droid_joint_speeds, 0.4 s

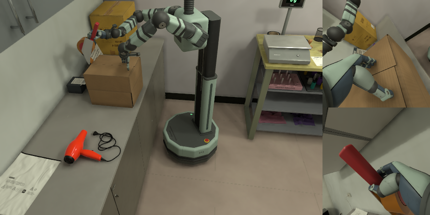R joints 83 38 84 86 -26 17 -28, 689 -61 1243, 45 89 -1, 83 -41 39, 15, tips 7 24 103, 17 51 104, 3 53 106, -11 55 101. L joints 129 12 18 90 -23 -38 -76, 507 58 1063, 0 -3 -100, 4 100 -3, 81, tips 13 9 102, 18 -89 104, 3 -90 105, -10 -90 102. Torso joints 823. Base. Camera 653 1514 1895, -19 -74 -64, -96 28 -4

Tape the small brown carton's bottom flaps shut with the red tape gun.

[-0.15, -0.02, -0.10, 0.19, -0.48, -0.02, -0.65, 1.00, 0.000, 0.000, 0.000, 0.000, 0.000, 0.000, 0.000, 0.000, 0.000, 0.000, 0.000, 0.000, 0.00, 0.00, 0.00, 0.00, 0.00, 0.00, 0.00, 0.12, 0.000, 0.000, 0.000, 0.000, 0.000, 0.000, 0.000, 0.000, 0.000, 0.000, 0.000, 0.000, 0.001, 0.000, 0.000, 0.000]
